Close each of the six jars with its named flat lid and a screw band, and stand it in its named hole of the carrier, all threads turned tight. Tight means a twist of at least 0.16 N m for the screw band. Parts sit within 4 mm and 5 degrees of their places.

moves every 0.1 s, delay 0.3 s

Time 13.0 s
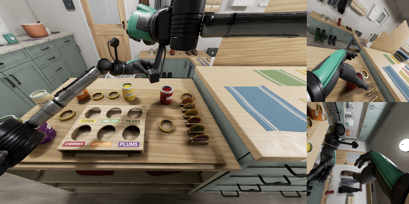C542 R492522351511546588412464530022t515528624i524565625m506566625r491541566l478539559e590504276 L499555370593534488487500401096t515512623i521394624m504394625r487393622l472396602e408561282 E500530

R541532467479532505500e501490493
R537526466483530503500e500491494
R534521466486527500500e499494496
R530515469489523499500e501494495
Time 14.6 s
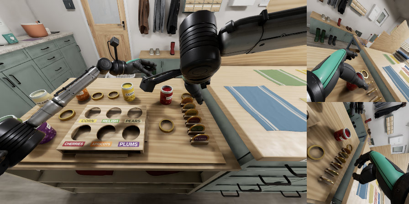C542 R535554314550587499502500600022t515528624i524565625m506566625r491541566l478539559e592496269 L499554370593534488487500401096t515512623i521394624m504394625r487393622l472396602e408561282 E500530

R500539500e495511511 L500529499
R500538500e494511511 L500528500
R500530500e495509509 L500522500
R500520500 L500514500
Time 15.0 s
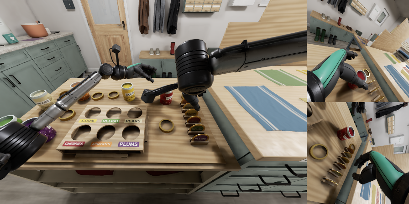C542 R535564314550587499502500600022t515528624i524565625m506566625r491541566l478539559e591500272 L499561370593534488487500401096t515512623i521394624m504394625r487393622l472396602e408564281 E500530

R500510499 L500508499
hold
hold
hold
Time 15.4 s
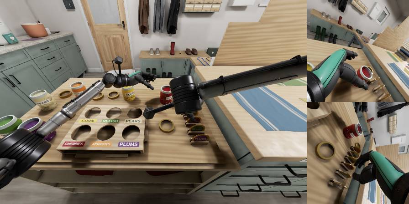C542 R535576314550587499502500600022t515528624i524565625m506566625r491541566l478539559e589503276 L499571370593534488487500401096t515512623i521394624m504394625r487393622l472396602e409569279 E500530

R500500500
R500500501 L501500500
R502504505 L504504499
R504508510 L509509499
R507513516 L516517498500500501500
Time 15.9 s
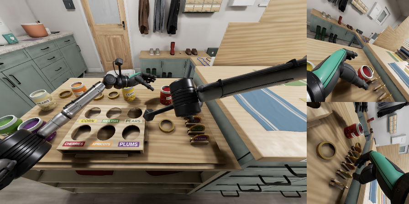C542 R535577314550587499502500600022t515528624i524565625m506566625r491541566l478539559e589504276 L499572370593534488487500401096t515512623i521394624m504394625r487393622l472396602e409569279 E500530

R508516520 L521523498
R509518517 L524527497
R509517511501500500500 L525526497
R509516505 L522523497
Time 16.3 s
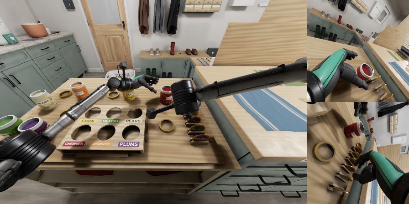C542 R537581319550587499502500600022t515528624i524565625m506566625r491541566l478539559e590506277 L503577369593535488487500401096t515512623i521394624m504394625r487393622l472396602e411571279 E500530

R509515502e502504500 L518519497
R508513500 L514514498
R506510499 L511510498
R504506499 L506506499
